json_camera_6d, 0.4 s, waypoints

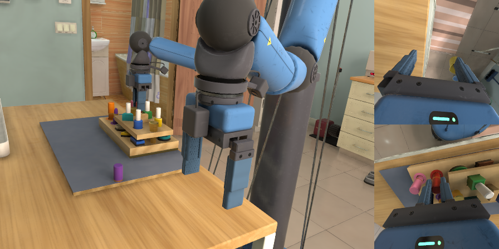R -172 -64 1116, -7 95 32, 53 31 -79, 21. L 34 82 458, -7 94 32, 53 31 -79, 94. Base. Camera 409, 7 -94 -32
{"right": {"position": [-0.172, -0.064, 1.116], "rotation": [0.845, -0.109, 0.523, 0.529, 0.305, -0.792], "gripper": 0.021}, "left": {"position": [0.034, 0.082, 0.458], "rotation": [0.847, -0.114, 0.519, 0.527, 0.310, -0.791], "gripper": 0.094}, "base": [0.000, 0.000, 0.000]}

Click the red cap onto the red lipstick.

{"right": {"position": [-0.172, -0.059, 1.120], "rotation": [0.846, -0.116, 0.520, 0.529, 0.309, -0.791], "gripper": 0.013}, "left": {"position": [0.033, 0.081, 0.458], "rotation": [0.847, -0.116, 0.518, 0.526, 0.310, -0.792], "gripper": 0.094}, "base": [0.000, 0.001, 0.000]}
